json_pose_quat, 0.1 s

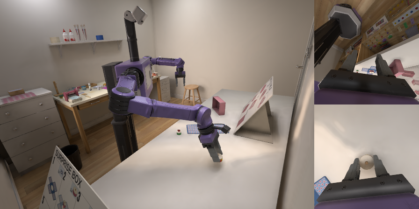R 489 -490 52, 34 -17 -92, -45 -89 0, 41. L 360 344 160, 0 -43 -90, 100 0 0, 56. Camera 321 -1076 552, -13 92 -37, 99 10 -9
{"right": {"position": [0.489, -0.490, 0.052], "rotation": [0.044, 0.954, -0.228, 0.190], "gripper": 0.041}, "left": {"position": [0.360, 0.344, 0.160], "rotation": [0.153, 0.690, 0.691, -0.156], "gripper": 0.056}}

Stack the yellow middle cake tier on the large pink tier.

{"right": {"position": [0.483, -0.417, 0.062], "rotation": [0.041, 0.959, -0.211, 0.186], "gripper": 0.036}, "left": {"position": [0.360, 0.345, 0.160]}}
